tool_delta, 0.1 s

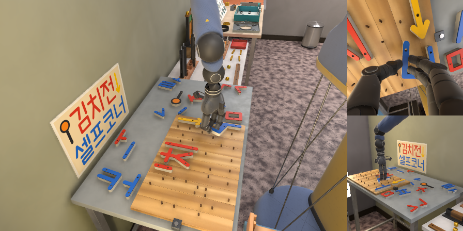R 127 649 729, 3 100 4, 66 -5 75, 9, tips 0 -17 176, 15 15 178, -15 15 178. Base. Camera 724, -3 62 78, 100 5 0

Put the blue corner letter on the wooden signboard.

R465508507499501466491t500512495i500491497m500491496 B500500500
